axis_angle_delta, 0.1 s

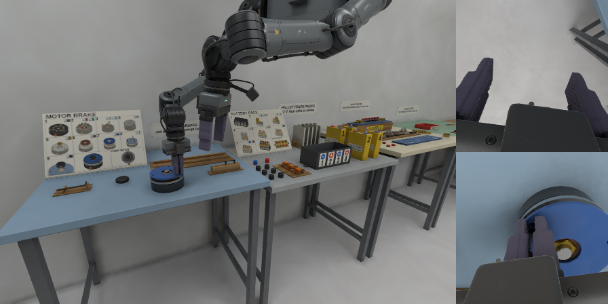R 509 -254 918, -1 0 -100, 95 -31 -1, 9. L 588 6 1095, 3 -12 -99, -94 -34 1, 82. Base. Camera 984 382 1238, -74 -60 -31, -63 78 0

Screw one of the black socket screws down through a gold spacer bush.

right position: 0.0 0.0 0.0; rotation: 0.00 0.00 -1.00 26.0; gripper: 0.7
left position: 0.0 0.0 0.0
base: 0.0 0.0 0.0
